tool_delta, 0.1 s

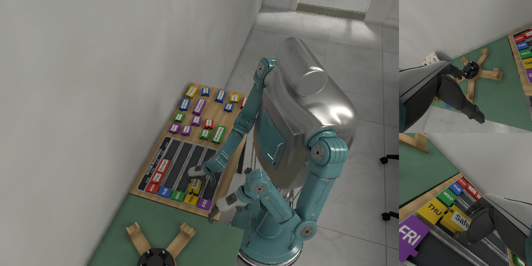R -40 1396 911, 0 100 0, -94 0 33, 29, tips 14 17 124, 16 76 125, 6 45 62. L 80 1159 616, 0 100 0, 96 0 29, 96, tips 15 12 123, 21 -106 124, 4 -106 125. Base. Camera 1450, -1 75 66, 100 2 0

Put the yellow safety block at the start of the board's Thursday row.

R500500506500500501485t501516497i501484497m500500500 L500500500 B500500500
